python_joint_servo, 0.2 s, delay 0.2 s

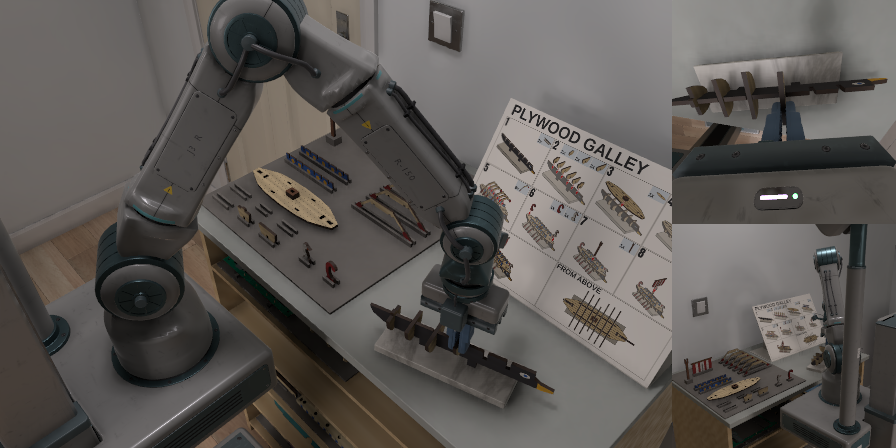R joints 30 27 -21 116 17 39 104, 369 -323 78, 2 1 -100, 26 -97 -1, 5. Torso joints 528. Base. Camera -158 -674 840, 50 58 -65, 73 -68 -5
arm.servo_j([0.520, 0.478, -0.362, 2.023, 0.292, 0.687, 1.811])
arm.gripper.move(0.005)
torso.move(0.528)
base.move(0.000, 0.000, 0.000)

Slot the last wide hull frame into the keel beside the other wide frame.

arm.servo_j([0.527, 0.498, -0.353, 2.029, 0.305, 0.662, 1.800])
arm.gripper.move(0.000)
